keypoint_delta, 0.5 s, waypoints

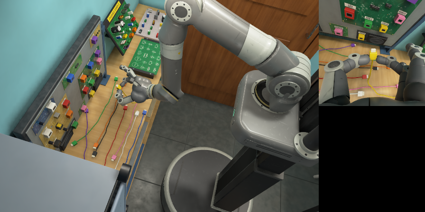R -72 970 735, -78 50 39, 29 -26 92, 13, tips 0 -17 157, 30 95 176, 0 20 159, -30 94 176. Base. Camera 1946, 10 83 56, 99 -11 0

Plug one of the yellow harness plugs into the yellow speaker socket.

R455508545486389554489405527t500504498i500500500m500494498r500501500 B500500500
